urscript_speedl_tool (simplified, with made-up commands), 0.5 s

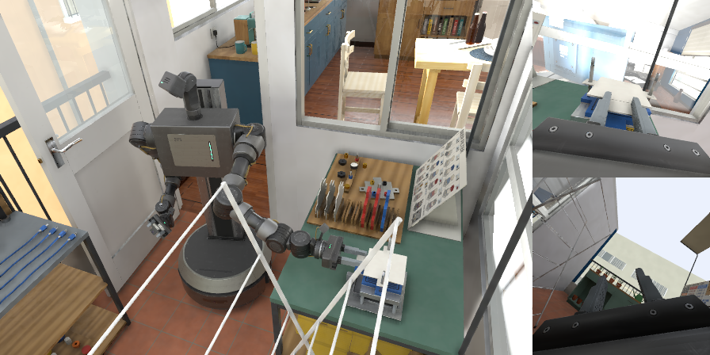R -574 1150 1208, 7 -55 -83, -61 -68 40, 50. L 251 951 819, 93 -1 -37, -37 0 -93, 35. Base. Camera 1862, -4 59 80, 100 6 0

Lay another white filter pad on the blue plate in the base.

right: speedl(in_tool([0.000, 0.000, 0.000, 0.00, 0.00, 0.00]), a=5)
right: rq_move(139)
left: speedl(in_tool([-0.058, -0.001, -0.001, 0.00, 0.00, 0.00]), a=5)
left: rq_move(255)
set_base([0.000, 0.000, 0.000])
